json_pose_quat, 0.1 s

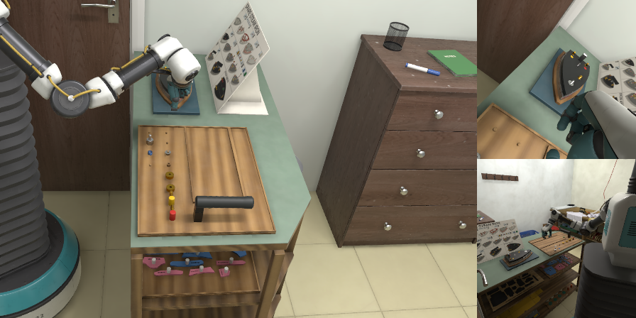R 489 -385 126, 0 0 -100, 53 85 0, 14, tips 17 26 107, 17 68 108, 6 43 74, -10 40 66, -21 39 59. Base. Camera -318 -1451 979, 58 54 -61, 75 -65 13
{"arm": {"position": [0.489, -0.385, 0.126], "rotation": [0.000, -0.273, -0.962, 0.001], "gripper": 0.014, "thumb": [0.017, 0.026, 0.107], "index": [0.017, 0.068, 0.108], "middle": [0.006, 0.043, 0.074], "ring": [-0.010, 0.040, 0.066], "little": [-0.021, 0.039, 0.059]}, "base": [0.000, 0.000, 0.000]}

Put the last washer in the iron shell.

{"arm": {"position": [0.453, -0.428, 0.125], "rotation": [0.001, -0.180, -0.984, 0.001], "thumb": [0.018, 0.026, 0.107], "little": [-0.021, 0.039, 0.060]}}
